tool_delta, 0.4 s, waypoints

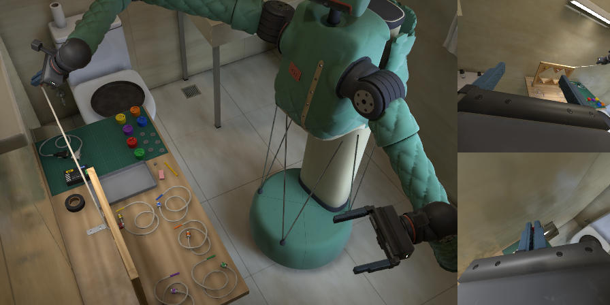R -602 970 1103, -78 61 12, -2 -23 97, 5. L 260 888 490, -97 7 -22, -22 -6 97, 110. Camera 1343, 0 77 64, 100 0 0

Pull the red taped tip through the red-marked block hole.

R504508505500500500495 L500500500500500500500
